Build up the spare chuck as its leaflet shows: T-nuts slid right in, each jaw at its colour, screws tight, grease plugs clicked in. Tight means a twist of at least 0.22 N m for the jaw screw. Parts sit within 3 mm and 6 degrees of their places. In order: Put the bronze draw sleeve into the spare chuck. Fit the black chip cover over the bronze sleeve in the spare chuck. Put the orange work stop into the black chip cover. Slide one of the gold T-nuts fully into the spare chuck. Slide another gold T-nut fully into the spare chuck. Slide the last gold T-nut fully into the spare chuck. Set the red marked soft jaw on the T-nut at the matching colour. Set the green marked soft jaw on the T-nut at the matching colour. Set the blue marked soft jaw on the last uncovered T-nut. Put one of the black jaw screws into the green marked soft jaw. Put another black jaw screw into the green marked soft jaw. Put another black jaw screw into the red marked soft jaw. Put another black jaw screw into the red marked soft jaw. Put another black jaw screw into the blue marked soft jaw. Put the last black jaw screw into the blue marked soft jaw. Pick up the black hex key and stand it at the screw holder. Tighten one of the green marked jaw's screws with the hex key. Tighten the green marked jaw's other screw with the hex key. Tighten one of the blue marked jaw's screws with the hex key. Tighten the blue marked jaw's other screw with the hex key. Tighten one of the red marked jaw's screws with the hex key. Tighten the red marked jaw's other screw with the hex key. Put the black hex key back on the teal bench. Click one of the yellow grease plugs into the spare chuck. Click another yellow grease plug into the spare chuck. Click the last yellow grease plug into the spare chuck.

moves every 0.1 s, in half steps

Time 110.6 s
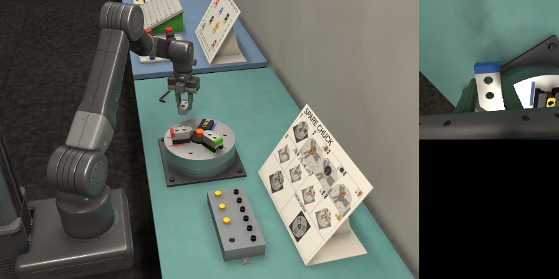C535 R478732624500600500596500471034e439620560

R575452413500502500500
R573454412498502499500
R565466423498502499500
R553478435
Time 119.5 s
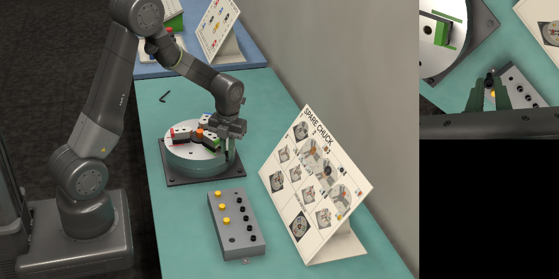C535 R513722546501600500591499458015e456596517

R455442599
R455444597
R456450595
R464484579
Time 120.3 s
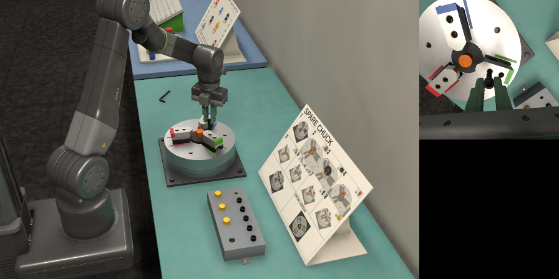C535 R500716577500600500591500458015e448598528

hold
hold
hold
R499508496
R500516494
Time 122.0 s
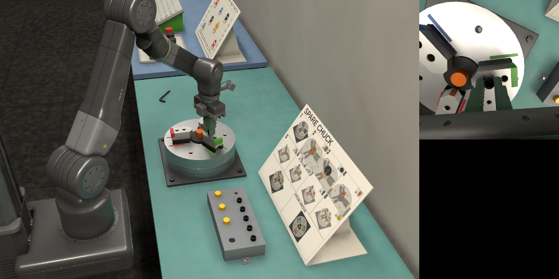C535 R500726576501600500556500417015e451602533

R498502499500612500500
R498502499502606501500
R499502497502568501500
hold
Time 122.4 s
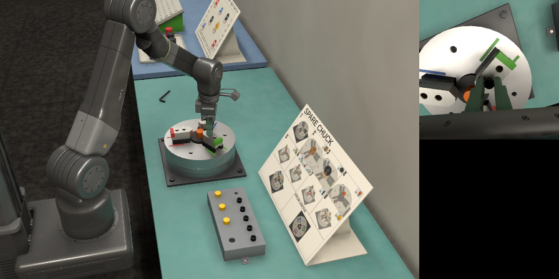C535 R500726576501600500490500401015e451602533

hold
hold
R499502497500500500510
R499502497500500500507
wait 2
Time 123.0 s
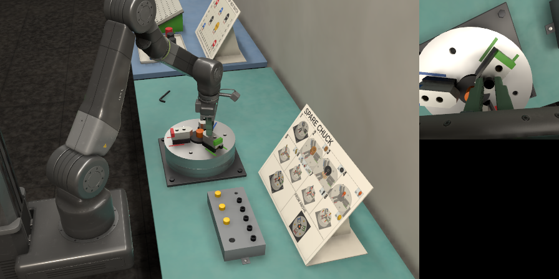C535 R500727576501600500488500401025e451602533

hold
hold
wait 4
R499490497
R499476497
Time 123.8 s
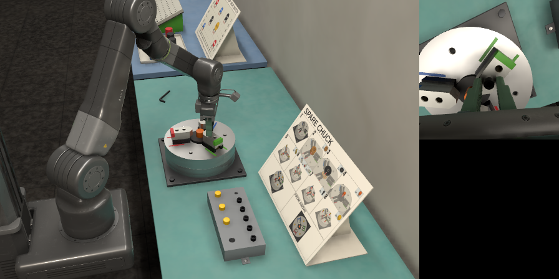C535 R500726576501600500489500401022e451602533

R505466485
R513464462500502500500
R524478434500502500506
R534498408499502502500
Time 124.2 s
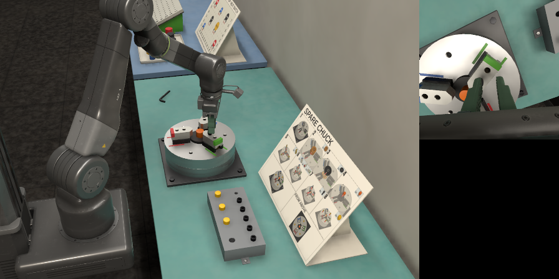C535 R503720569501600500488500401022e450598526

R541512394
R543516388500502500500
R543516388501504498500
R543516388
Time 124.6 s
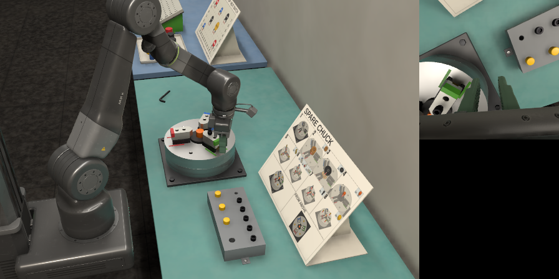C535 R512723546500600501486501401028e456596517

R543520388498502499500
R541524387498502499500
R536538402498502499500
R526558428498502499500
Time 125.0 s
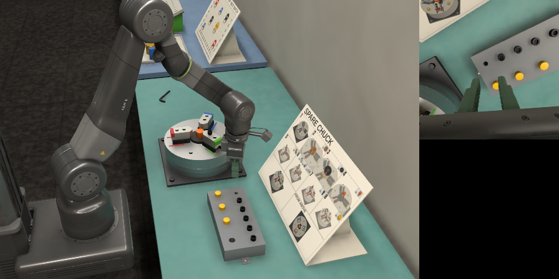C535 R521729523500600500484500401028e465598509

R516562457
R506550481
R500530494
R498512499
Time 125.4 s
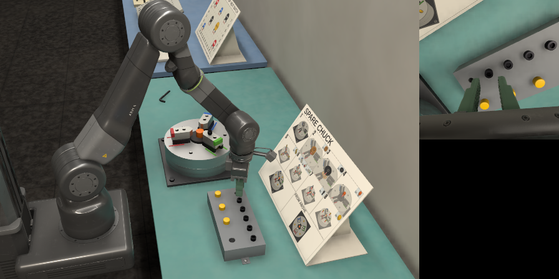C535 R524740517500600500484500401028e474603510

hold
hold
R498508499
R498520499
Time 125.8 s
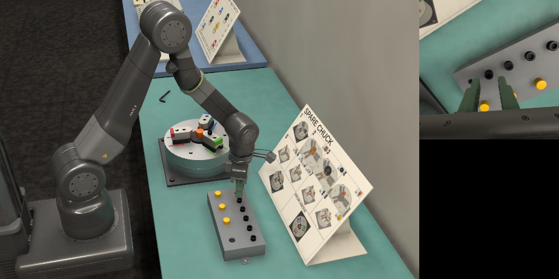C535 R523742517500600500484500401028e475604510

R498532499
R498536499
R498532499
R498522499
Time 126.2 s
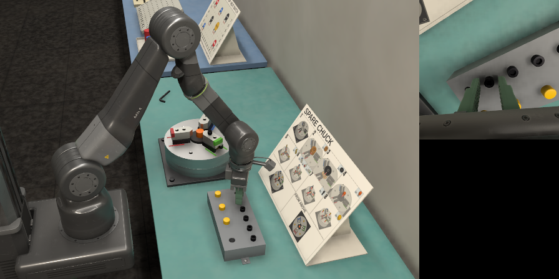C535 R524749517500600500484500401028e479608513

R498510499
hold
hold
R498498499502500501472
hold
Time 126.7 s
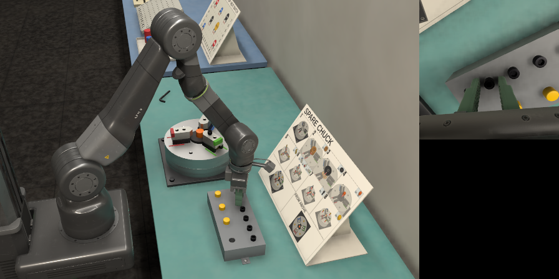C535 R523750517500600500484500401028e480609513

hold
hold
hold
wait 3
R499484497
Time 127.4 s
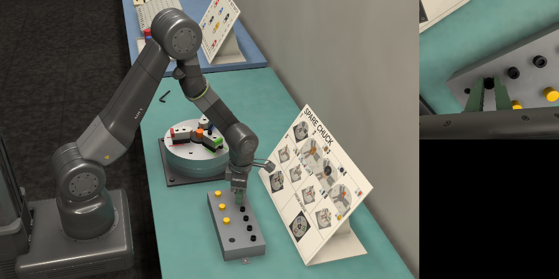C535 R523750517500600500484500401015e480609513

R498464499
R497434503
R494416513
R484420541500502500500
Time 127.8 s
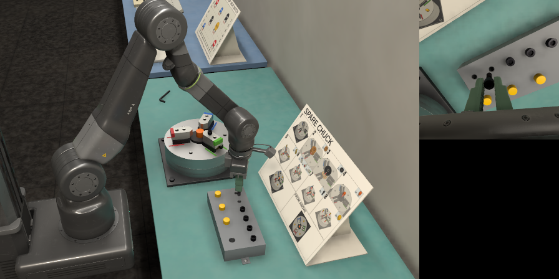C535 R523735519500600500484501401015e472602510

R471436575
R464446596500502500500
R462450603500504500500
R461454605
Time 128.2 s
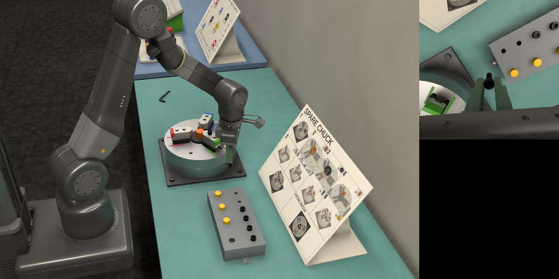C535 R515724540500600500481500402015e460597514

R461454607502502501500
R461454605502502501500
R462454603
R466464592502502501500
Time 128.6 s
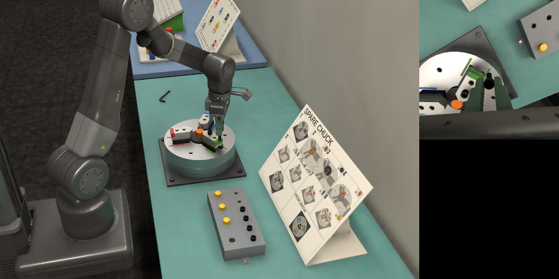C535 R507714563500600500480500402015e451595520

R472478573
R483502545500502500500
R492520518
R497518503
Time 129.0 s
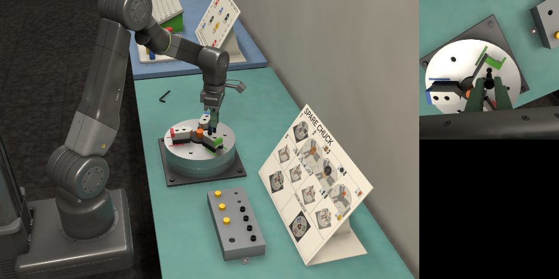C535 R504716572500600499479500402015e449597526

R499504497502500501500
R499498497
hold
R499500497
R499510497
